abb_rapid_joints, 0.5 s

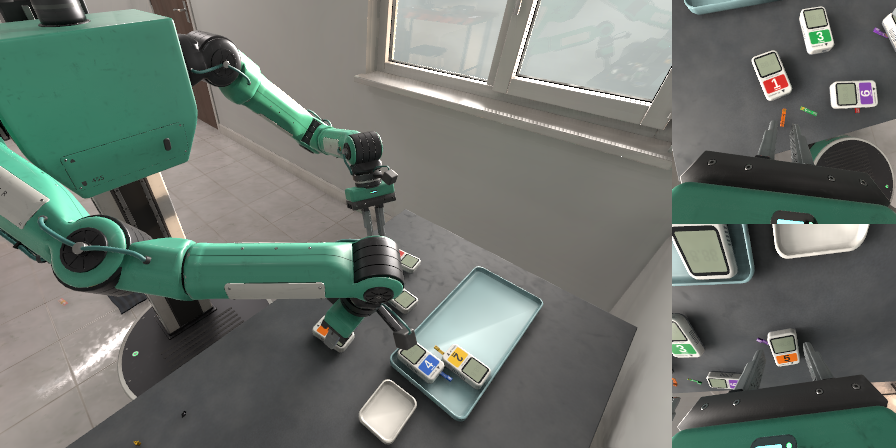R joints 69 -14 -67 36 -113 102 39, 639 117 44, -30 -3 -95, 14 -99 -1, 56. L joints -1 46 -1 121 -131 85 -1, 501 375 37, 39 -17 -90, -41 -91 -1, 19. Torso joints 633. Camera 902 -141 589, -57 53 -63, 70 72 -2
T_ROB_R: MoveAbsJ [68.9,-14.1,-66.7,36.3,-113.2,102.2,39.2], vmax, fine, tool0;
T_ROB_R: g_MoveTo 56.1;
T_ROB_L: MoveAbsJ [-0.5,45.6,-1.0,121.1,-131.0,84.6,-0.6], vmax, fine, tool0;
T_ROB_L: g_MoveTo 18.9;
Set_torso [632.8];

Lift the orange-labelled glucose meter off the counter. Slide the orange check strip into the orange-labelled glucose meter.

T_ROB_R: MoveAbsJ [67.7,-15.0,-67.7,33.5,-113.8,99.9,37.6], vmax, fine, tool0;
T_ROB_L: MoveAbsJ [0.3,43.3,-3.0,118.3,-133.9,83.1,-0.8], vmax, fine, tool0;
Set_torso [633.6];
